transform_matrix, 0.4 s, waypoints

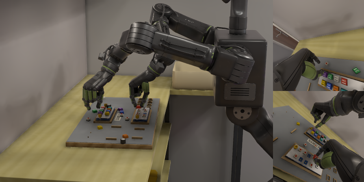R 391 -28 69, 1 1 -100, 100 3 1, 2, tips 16 35 125, 16 59 126, 7 45 65, -10 43 57, -22 41 52. L 554 60 80, 1 -1 -100, -76 -65 0, 13, tips 15 -27 125, 15 -67 126, 6 -44 74, -10 -40 66, -21 -39 60. Base. Camera 174 1693 581, 13 -96 -26, -99 -13 0
right matrix: -0.029 1.000 0.005 0.391 1.000 0.029 0.007 -0.028 0.007 0.005 -1.000 0.069; gripper: 0.002; thumb: 0.016 0.035 0.125; index: 0.016 0.059 0.126; middle: 0.007 0.045 0.065; ring: -0.010 0.043 0.057; little: -0.022 0.041 0.052
left matrix: 0.653 -0.757 0.007 0.554 -0.757 -0.653 -0.014 0.060 0.015 0.004 -1.000 0.080; gripper: 0.013; thumb: 0.015 -0.027 0.125; index: 0.015 -0.067 0.126; middle: 0.006 -0.044 0.074; ring: -0.010 -0.040 0.066; little: -0.021 -0.039 0.060
base: 0.000 0.000 0.000

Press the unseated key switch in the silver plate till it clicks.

right matrix: -0.030 1.000 0.005 0.390 1.000 0.030 0.005 -0.028 0.005 0.005 -1.000 0.069; gripper: 0.000; thumb: 0.017 0.044 0.122; index: 0.017 0.050 0.123; ring: -0.011 0.042 0.057; little: -0.021 0.041 0.052
left matrix: 0.879 -0.478 0.000 0.566 -0.478 -0.879 0.003 0.064 -0.001 -0.003 -1.000 0.071; middle: 0.006 -0.043 0.074; little: -0.021 -0.039 0.059
